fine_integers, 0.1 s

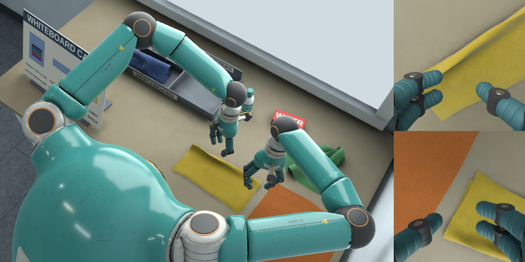R 388 -223 100, -27 -1 -96, -51 85 13, 35, tips 0 -26 145, 12 25 147, -12 25 147. L 425 -57 98, -15 -1 -99, -53 -85 8, 34, tips 0 26 145, 12 -26 147, -12 -25 147. Base. Camera -176 -375 1264, 44 30 -85, 60 -80 3
38849,-22294,9986,7876,-27695,-984,3458,0,-2642,14540,1152,2540,14674,-1151,2512,14675,42454,-5748,9807,29659,-8546,-2198,3445,0,2621,14546,1151,-2555,14651,-1152,-2514,14674,0,0,0

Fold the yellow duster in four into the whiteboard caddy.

37815,-22467,9956,5866,-28284,-748,3444,0,-2621,14533,1152,2551,14669,-1151,2523,14669,42146,-6657,9876,30378,-6437,-1680,3461,0,2632,14543,1152,-2536,14644,-1151,-2525,14668,2,6,0
